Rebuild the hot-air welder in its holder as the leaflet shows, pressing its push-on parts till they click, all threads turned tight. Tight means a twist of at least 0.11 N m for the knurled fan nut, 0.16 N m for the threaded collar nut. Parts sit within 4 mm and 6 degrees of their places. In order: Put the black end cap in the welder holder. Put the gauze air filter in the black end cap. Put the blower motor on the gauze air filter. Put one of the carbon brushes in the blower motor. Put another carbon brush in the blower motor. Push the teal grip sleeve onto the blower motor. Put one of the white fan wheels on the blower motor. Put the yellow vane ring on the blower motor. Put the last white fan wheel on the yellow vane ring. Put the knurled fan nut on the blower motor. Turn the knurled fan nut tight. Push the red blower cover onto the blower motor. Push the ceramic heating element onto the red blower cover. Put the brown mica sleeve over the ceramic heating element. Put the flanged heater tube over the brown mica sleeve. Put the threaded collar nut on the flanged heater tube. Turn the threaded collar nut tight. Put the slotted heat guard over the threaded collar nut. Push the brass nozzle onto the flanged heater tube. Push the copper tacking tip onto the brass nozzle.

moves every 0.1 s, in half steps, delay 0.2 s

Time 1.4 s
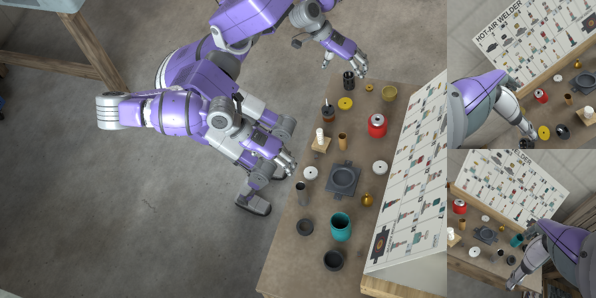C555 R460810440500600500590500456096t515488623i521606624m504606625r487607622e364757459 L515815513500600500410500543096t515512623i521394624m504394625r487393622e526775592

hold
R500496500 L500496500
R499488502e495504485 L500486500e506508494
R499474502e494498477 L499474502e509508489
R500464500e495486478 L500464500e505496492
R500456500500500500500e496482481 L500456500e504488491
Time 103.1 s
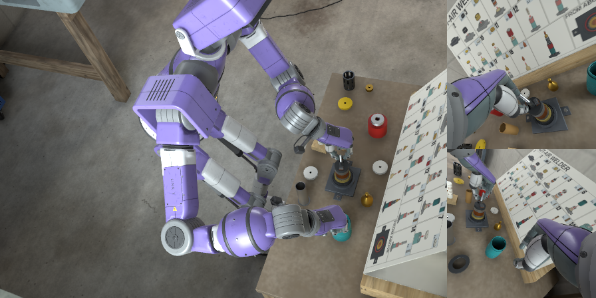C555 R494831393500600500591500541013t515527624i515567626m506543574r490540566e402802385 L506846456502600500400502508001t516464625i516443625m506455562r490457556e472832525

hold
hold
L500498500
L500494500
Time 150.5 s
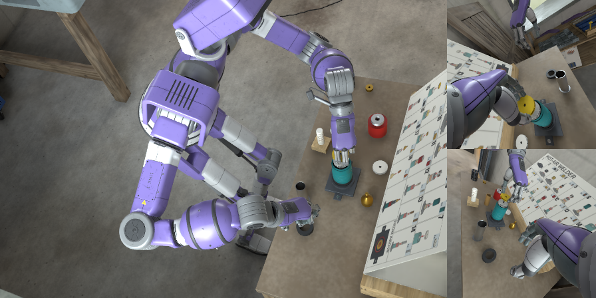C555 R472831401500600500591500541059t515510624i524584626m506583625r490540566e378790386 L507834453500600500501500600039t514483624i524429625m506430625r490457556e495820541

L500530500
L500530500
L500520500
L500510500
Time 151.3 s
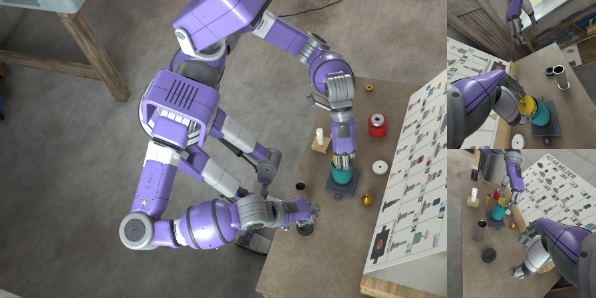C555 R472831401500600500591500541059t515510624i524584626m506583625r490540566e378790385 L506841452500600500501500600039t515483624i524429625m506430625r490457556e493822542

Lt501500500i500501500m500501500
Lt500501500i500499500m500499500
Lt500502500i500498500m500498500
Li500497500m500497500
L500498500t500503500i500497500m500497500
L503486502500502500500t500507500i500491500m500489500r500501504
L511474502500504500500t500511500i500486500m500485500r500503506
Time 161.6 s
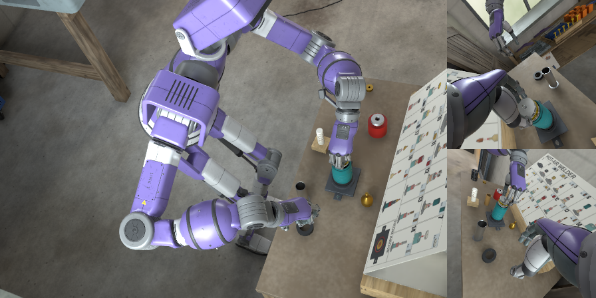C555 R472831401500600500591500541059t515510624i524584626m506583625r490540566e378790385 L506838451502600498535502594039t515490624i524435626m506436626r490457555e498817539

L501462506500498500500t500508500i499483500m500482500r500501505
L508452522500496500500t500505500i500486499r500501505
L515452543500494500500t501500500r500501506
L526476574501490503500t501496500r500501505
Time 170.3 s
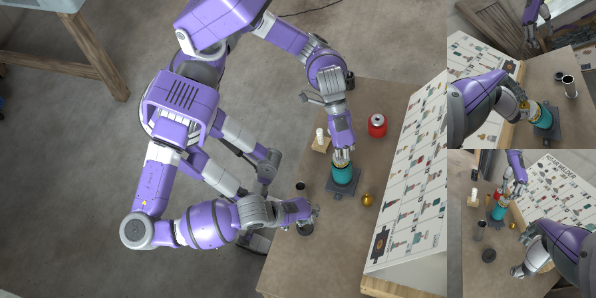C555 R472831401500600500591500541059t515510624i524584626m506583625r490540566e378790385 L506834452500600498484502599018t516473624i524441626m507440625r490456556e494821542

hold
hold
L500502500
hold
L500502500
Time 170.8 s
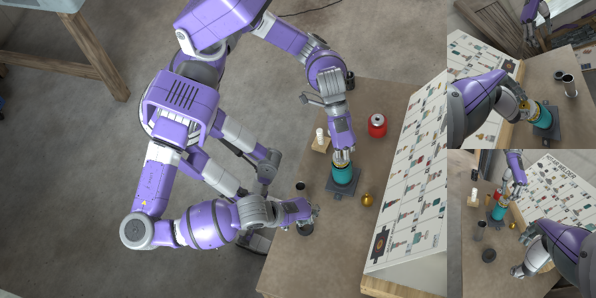C555 R472831401500600500591500541059t515510624i524584626m506583625r490540566e378790385 L506834452500600498484502599018t516473624i524441626m507440625r490456556e493822542

hold
hold
hold
Lt501484496i498509497m499508497
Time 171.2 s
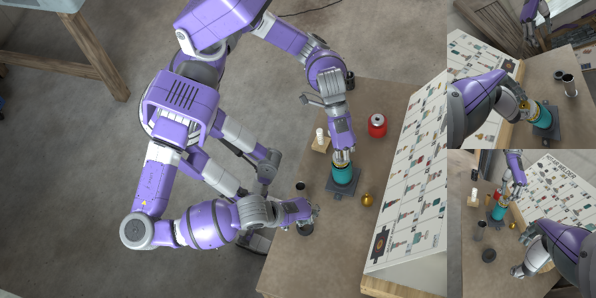C555 R472831401500600500591500541059t515510624i524584626m506583625r490540566e378790385 L506835452500600498484502599018t516473624i524441626m507440625r490456556e493822542

L500500500t501481495i498510496m499509496
L500506500i498511496
L500510500500504500500t502480495m499509496
L500510500500520500500
L499510502503542499500
L499510502503570499500
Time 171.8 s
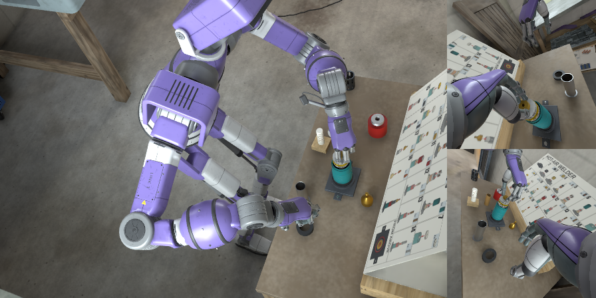C555 R472831401500600500591500541059t515510624i524584626m506583625r490540566e378790385 L506835452501600497490503599017t516473624i525442625m506441624r490456556e494821542

L499508502502588501500e531468482
L499508502501596503500e528466463
L499508502501598503500
L498508503500602500500e534446443
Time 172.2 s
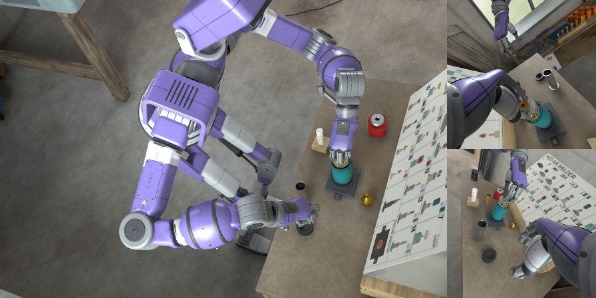C555 R472831401500600500591500541059t515510624i524584626m506583625r490540566e378790385 L506835452500600498547502588017t516473624i525442625m505442624r490456556e500814538

L498508503500602500500t500480494m500507497e545424445
L501508503502600501500e544410438
L502508504502596501500e531410430
L502506504502580501500e516426439
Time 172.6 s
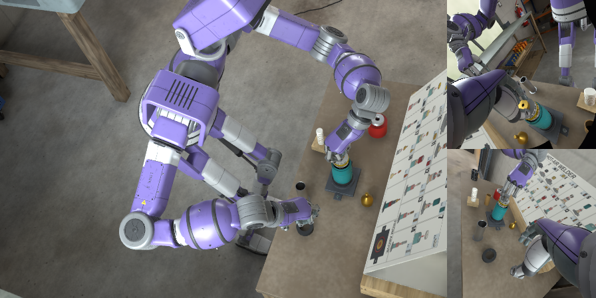C555 R472831401500600500591500541059t515510624i524584626m506583625r490540566e378790385 L505836453498600499595502532017t516473624i525442625m505442624r490456556e509799526

L502506504502556501500e506448454
L502506501502530501500
L502506501
L502506501500502500500
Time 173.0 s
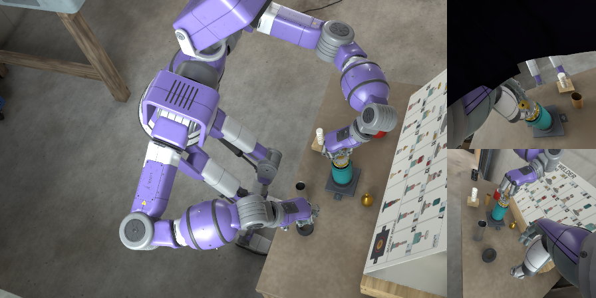C555 R472831401500600500591500541059t515510624i524584626m506583625r490540566e378790385 L505836453497600500599503489017t516473624i525442625m506441624r490456556e511787516

hold
hold
L502502501t500485496i498508497m500506498
L502498501t500495499i499503499m500502499
Lt500501500i500499500m500499500
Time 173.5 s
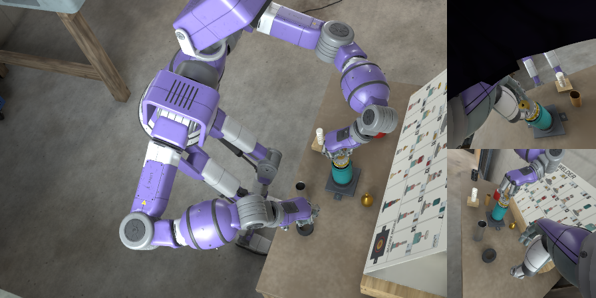C555 R472831401500600500591500541059t515510624i524584626m506583625r490540566e378790385 L505836453497600500599503488017t516473624i525442625m506441624r490456556e511787516

Lt500501500i500499500m500499500
Lt500501500i500498500m500498500
L500498500t500502500i500498500m500498500
L502492501t500505500i500493500m500492500r500501501e504488500
L503486499t500504500i499491500m500491500r500502505e506480499
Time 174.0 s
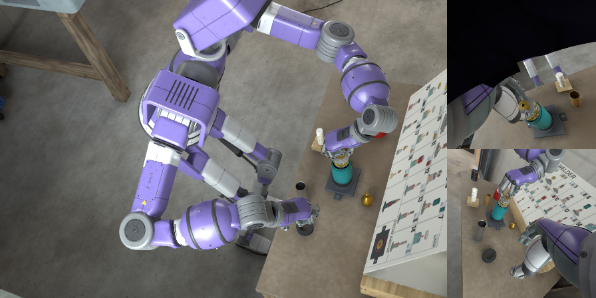C555 R472831401500600500591500541059t515510624i524584626m506583625r490540566e378790385 L505835453497600500599503489022t516476624i525439625m506438625r490456556e511787516

L504482498t500501500i499493500m501494501r500501505e505478496
L504484498502500501500t500498500r500501505e503482495
L503490499r500501505e502488497
hold
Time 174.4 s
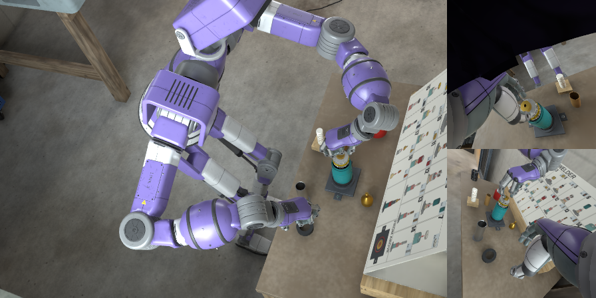C555 R472831401500600500591500541059t515510624i524584626m506583625r490540566e378790386 L506832453497600500599503489033t516478624i524430625m506430625r490458561e512783515

Lt499499500r500501503
hold
Lt499497500i500503500m500503500r500500501
L500498500t500492500i500509500m500509500r500500501
L500496500500496500500t500488500i500512500m500511500
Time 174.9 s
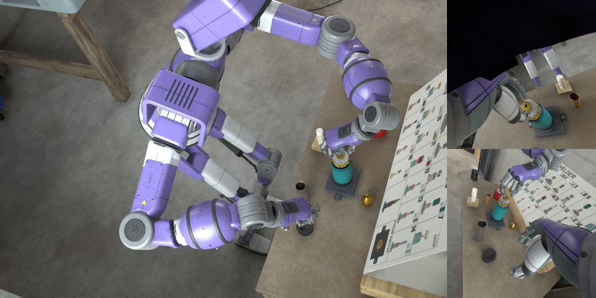C555 R472831401500600500591500541059t515510624i524584626m506583625r490540566e378790386 L506831453497600501599503489030t515476624i524431625m507431626r490460565e512782515

L500496500500478500500t501496499i499502499m500502499
L500498500500456500500t501487496i499506498m499506497r500500498
L499500502500430500500t500498500i500503500m500503500r500501500
L501500503500408500500i500502501r500500501e517518599
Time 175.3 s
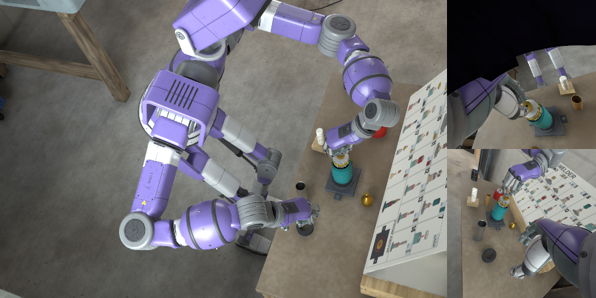C555 R472831401500600500591500541059t515510624i524584626m506583625r490540566e378790386 L506831453497600500600503505012t515466623i523439625m506439624r490460566e514783520

L501500503498398499500t499502502i500501501r500500501
L499500502497394501500t500494499i499504499m500503499
L499500502497396501500t502483494i499510497m499508496r500500497e503500592
L499500502499400502500t500500501i501500500m500499500r500500499
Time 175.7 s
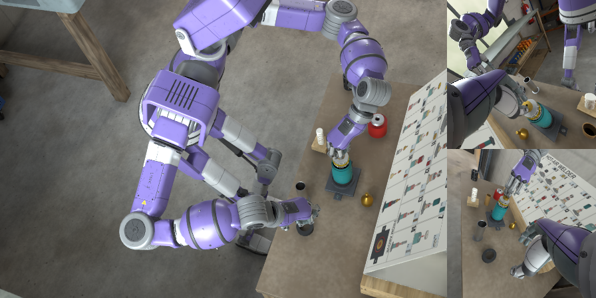C555 R472831401500600500591500541059t515510624i524584626m506583625r490540566e378790386 L506831453498600499570502571006t515464624i523443625m506443625r490460566e516787541

L497500501499402502500t500505502i501497501m500497501r500500501e494506553
L496500500498406499500
L497500498499404497500r500500501
L498500499498398499500
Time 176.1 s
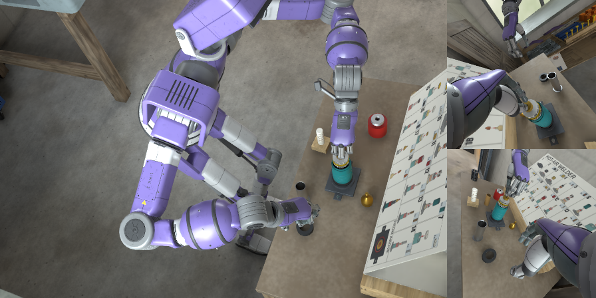C555 R472831401500600500591500541059t515510624i524584626m506583625r490540566e378790385 L506831453500600498506502600004t515462624i524444625m506443625r490460566e516787552

L499500497498394499500t500501500
L499504497500396500500
L499504497501410498500
L500506500501432498500
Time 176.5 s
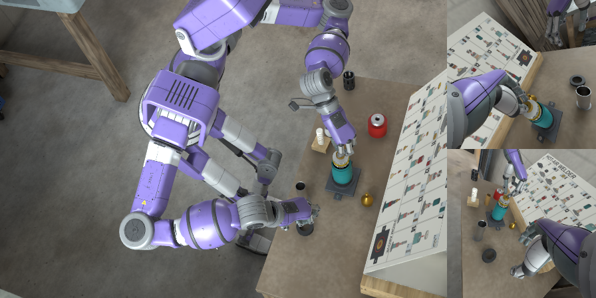C555 R472831401500600500591500541059t515510624i524584626m506583625r490540566e378790385 L506831453501600498434502575006t515464625i524443625m506443625r490460566e513796544

L500506500501460498500
hold
hold
L500500500501500498500
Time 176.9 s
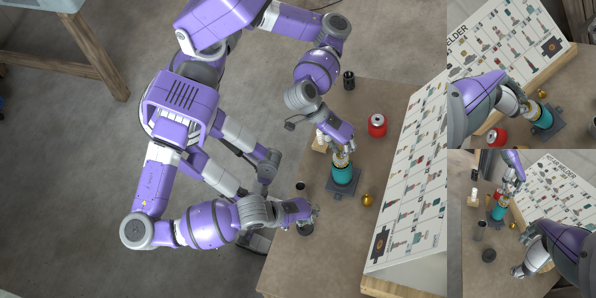C555 R472831401500600500591500541059t515510624i524584626m506583625r490540566e378790385 L506832453502600498413503550006t515464625i524443625m506443625r490460566e510800536

hold
hold
L500510500
L500522500
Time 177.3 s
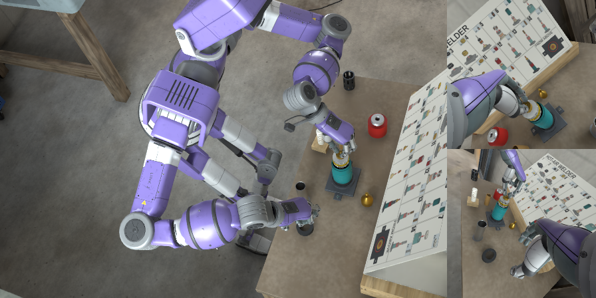C555 R472831401500600500591500541059t515510624i524584626m506583625r490540566e378790385 L506832453503600498413503550006t515464625i524443625m506443625r490460566e510800535

L500522500502516501500e503498518
L499520502502538501500e508488539
L501520503502564501500m500499501e513478561
L502520504502588501500
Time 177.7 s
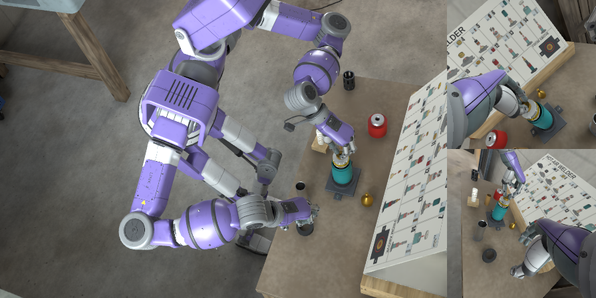C555 R472831401500600500591500541059t515510624i524584626m506583625r490540566e378790386 L506833453503600498421504561006t515464624i524443625m506443624r490460566e511799539

L502520504502600501500m500499502
L501520506501604503500i500499500
L502520504501600503500m501498502e516448527
L505520503501592503500
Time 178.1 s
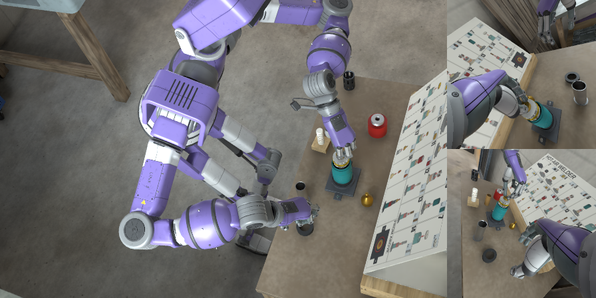C555 R472831401500600500591500541059t515510624i524584626m506583625r490540566e378790386 L506833453502600498479503598006t515464624i524443625m506444624r490460566e515790551

L505520503501588503500
L503520502501590503500m500497503
L503520502501590503500t499500500
L502520501501596503500i499500500
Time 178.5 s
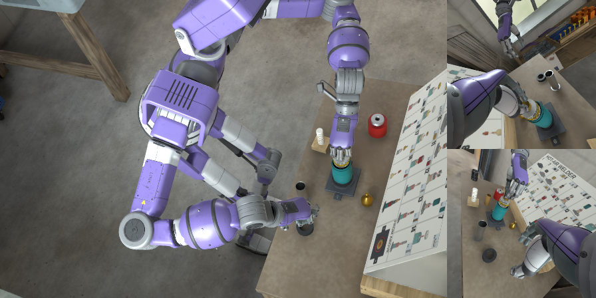C555 R472831401500600500591500541059t515510624i524584626m506583625r490540566e378790385 L506833453500600497544502590006t516464624i524442625m507444624r490460566e517783548

L502520501502602501500t498500500m500496503
L502520501502604501500
L502520501502602501500m501495503e484484392
L502520501503584499500e483478408
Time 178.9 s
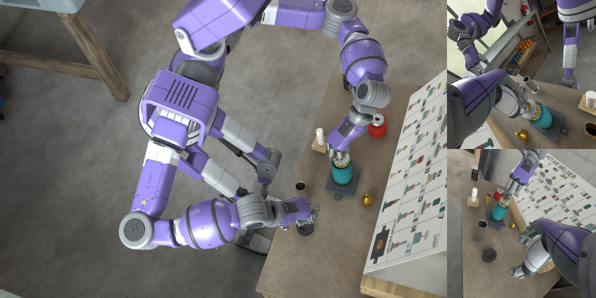C555 R472831401500600500591500541059t515510624i524584626m506583625r490540566e378790385 L506833453497600498593503536006t516464624i523442625m506444624r490460566e516784530

L502516501503562499500t498500500i501501500e484486433
L502500501503532499500m501495503
L502486501503508499500m500494504
L502484501502482501500i500501500
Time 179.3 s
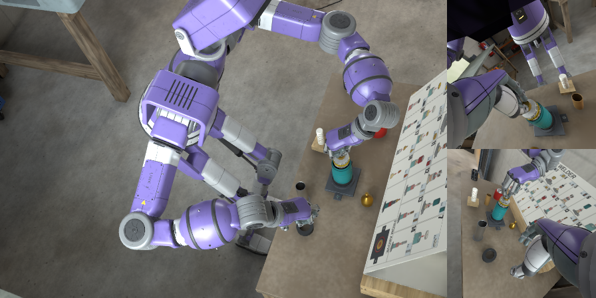C555 R472831401500600500591500541059t515510624i524584626m506583625r490540566e378790385 L506833453497600500600503492006t515464624i524442626m507443625r490460566e513780516

L500490500500456500500t501500500m500501499
L499498502501428498500m500504497
L501500503500408500500
L501500503500398500500
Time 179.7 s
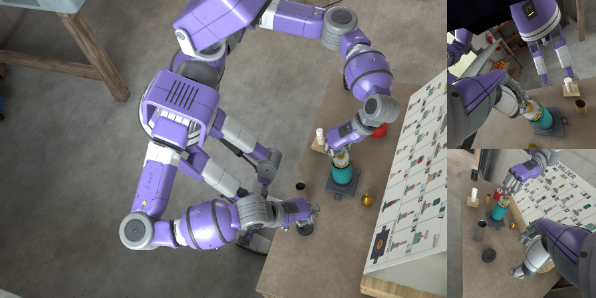C555 R472831401500600500591500541059t515510624i524584626m506583625r490540566e378790385 L506831453498600500597502523007t515464624i524443626m507440627r490460566e516781525

L499500502499396502500
L498500499497402501500e504490583
L500500500498408499500
L499500502498412499500
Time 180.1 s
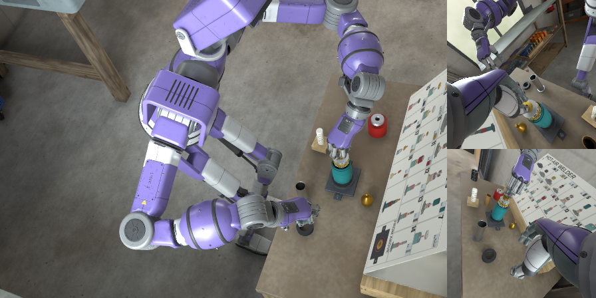C555 R472831401500600500591500541059t515510624i524584626m506583625r490540566e378790386 L506831453498600499557502582006t515464624i524443626m507442625r490460566e518782545

L497500501497418501500e501482532
L497500501499418502500
L497500501500414500500
L498500499498406499500
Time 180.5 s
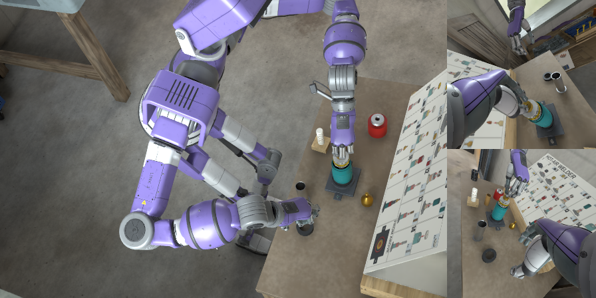C555 R472831401500600500591500541059t515510624i524584626m506583625r490540566e378790385 L506831453500600498497502600006t515464624i524443626m507442625r490460566e518778552

L499500497498400499500
L499502497500400500500
L499506497501416498500e490530427
L501508498501436498500
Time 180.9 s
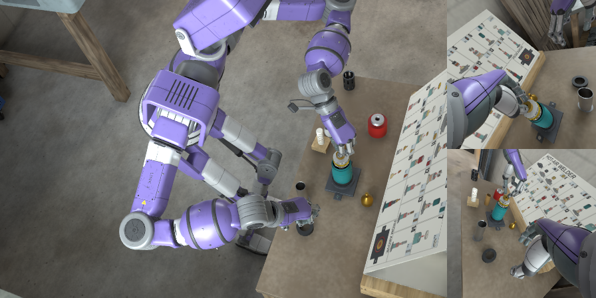C555 R472831401500600500591500541059t515510624i524584626m506583625r490540566e378790385 L506831453501600498432502573006t515464624i524443626m507442625r490460566e516787543

L500506500501464498500
hold
hold
hold
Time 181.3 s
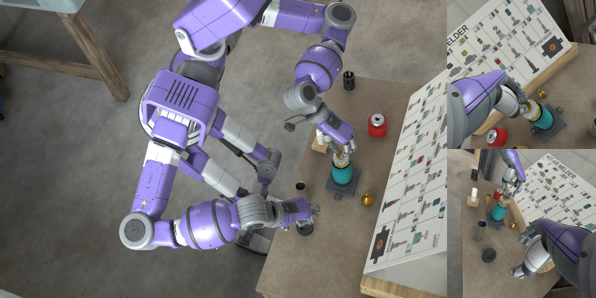C555 R472831401500600500591500541059t515510624i524584626m506583625r490540566e378790385 L506832453503600498413503549006t515464624i524443626m507442625r490460566e515790535

hold
L500514500
L500526500502504501500
L499520502502522501500
L500518504502544501500e508486543
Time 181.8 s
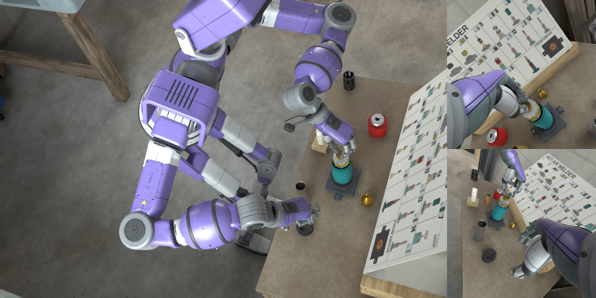C555 R472831401500600500591500541059t515510624i524584626m506583625r490540566e378790385 L506833453503600498413504550006t515464624i524443626m507443625r490460566e514791536

L501520503502572501500e511474564
L501520503502592501500e509468570
L501520506502602504500m500499502e508462565
L501520506502598504500e509450537
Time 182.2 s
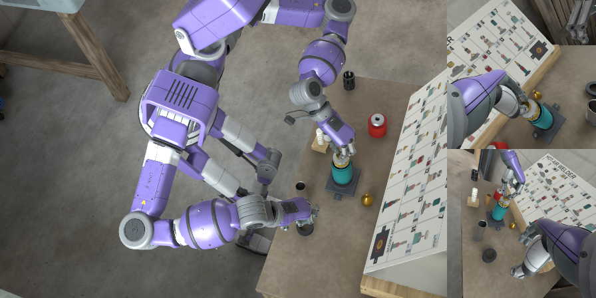C555 R472831401500600500591500541059t515510624i524584626m506583625r490540566e378790386 L506833453503600498441503580006t515464624i524443626m506443624r490460566e517784547

L502520504501590503500e509448515
L502520504499580502500
L504520505501576503500i499499500m500498503
L505520503501576503500
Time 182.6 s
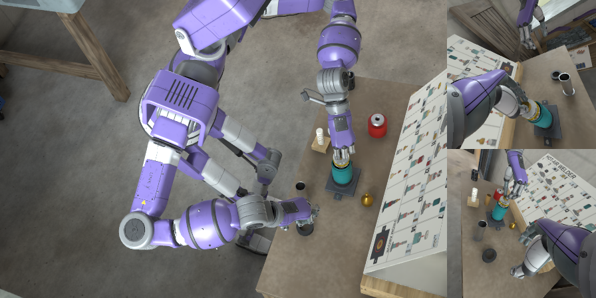C555 R472831401500600500591500541059t515510624i524584626m506583625r490540566e378790386 L506833453501600498506502600006t516464624i524443626m506444624r490460566e519773550

L503520502501580503500t499498500m500497503e496542462
L502520504502586501500t498498500
L501520503502596501500m500496503
L502520501503602502500i501501499
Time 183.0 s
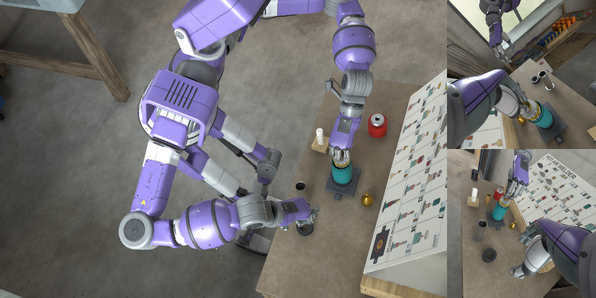C555 R472831401500600500591500541059t515510624i524584626m506583625r490540566e378790385 L506833453499600497560503580006t516464625i523442626m506444625r490460566e519778543

L502520501503604502500e482506391
L502520501502594501500t497499500m501496503e478498398
L502520501503574499500e478498419
L502510501503546499500i500500501m501495503e484496447
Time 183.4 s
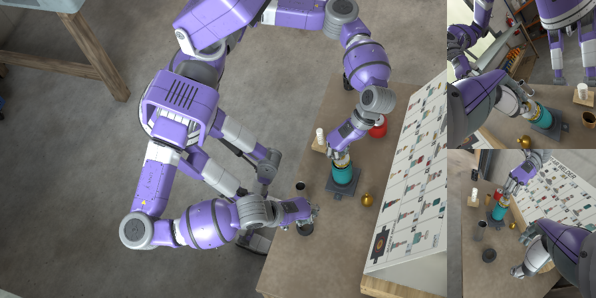C555 R472831401500600500591500541059t515510624i524584626m506583625r490540566e378790385 L506833453497600498598504519006t516464625i524443625m506444625r490460566e516779522

L502492501503520499500
L502484501503494499500t497499499
L500488500501470498500t500501500m500499501
L499496502500442500500t501501500m500503499
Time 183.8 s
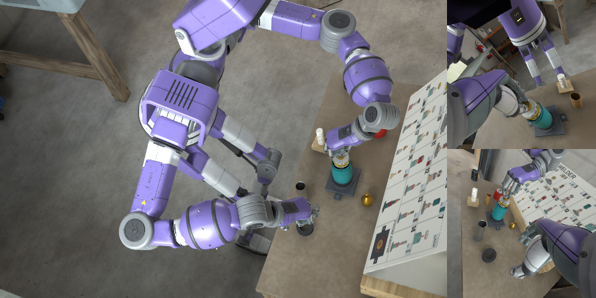C555 R473831401500600500591500541059t515510624i524584626m506583625r490540566e378790385 L506832453497600500600503492007t514463625i524442626m507440627r490460566e514777517

L499500502500418500500t502501500m499503498e520504587
L501500503500402500500
L501498503500396500500m500501499
L499500502497398501500e508484591
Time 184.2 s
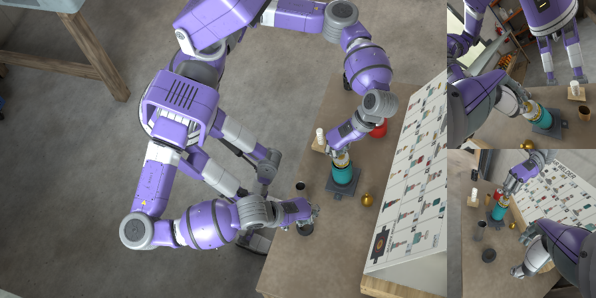C555 R473831401500600500591500541059t515510624i524584626m506583625r490540566e378790386 L506831453498600500592502539006t515463624i524443626m506442626r490460566e518777533

L498500499497410501500
L497500501497416501500
L497498501499420502500e500486538
L497498501499424502500e493526526
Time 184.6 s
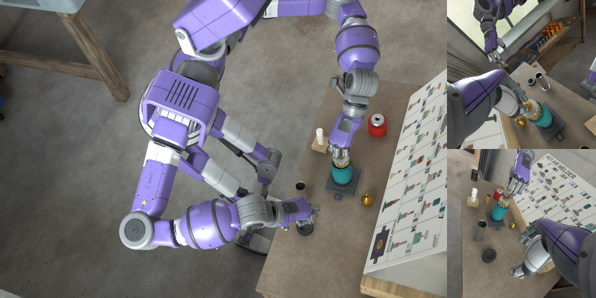C555 R472831401500600500591500541059t515510624i524584626m506583625r490540566e378790385 L506831453499600498543502590006t515463624i524443626m507442626r490460566e519773549

L497500501500422500500e487566513
L500502500501408498500
L501502498499398497500
L500500496499396497500
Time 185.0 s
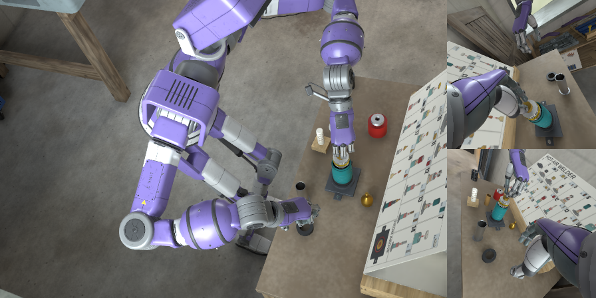C555 R472831401500600500591500541059t515510624i524584626m506583625r490540566e378790385 L506831454500600498485501599006t515463624i524443626m507442626r490460566e517782551

L499502497498402499500
L498506499501420498500e489524431
L500508500501446498500
L500506500501476498500
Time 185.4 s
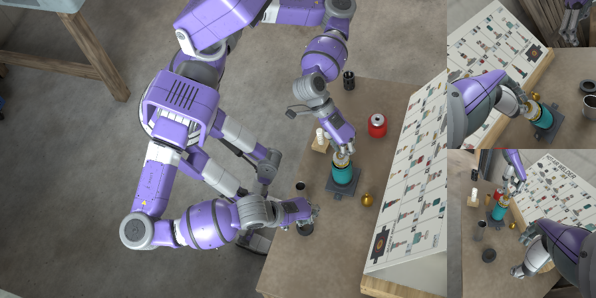C555 R472831401500600500591500541059t515510624i524584626m506583625r490540566e378790385 L506831453501600497423503563006t515463624i524443626m507442626r490460566e515790538

L499504502503494499500
hold
hold
L500514500
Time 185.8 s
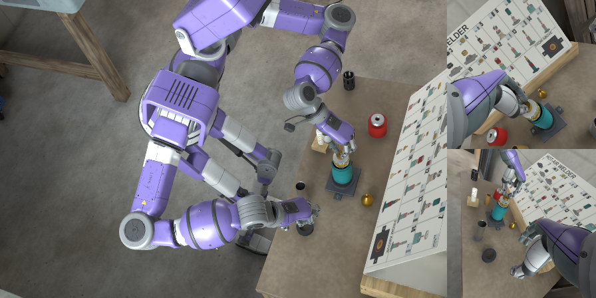C555 R472831401500600500591500541059t515510624i524584626m506583625r490540566e378790385 L506832453503600498413503550006t515463624i524443626m507442626r490460566e514791535

L500524500500504500500e500504504
L500520500500522500500e505496522
L501520503502544501500m500499501e508488543
L501520503502572504500e510478566
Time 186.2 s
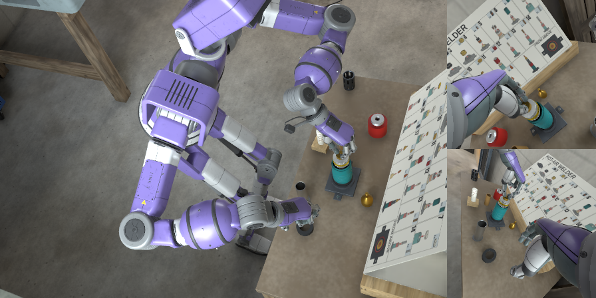C555 R472831401500600500591500541059t515510624i524584626m506583625r490540566e378790385 L506833453503600498415504552006t515464624i524443626m506443625r490460566e515790537

L500520504502594504500e510468573
L500520504501602503500e508462562
L500520504501602503500m500498502e509450541
L501520506501590503500t500499500e509450515
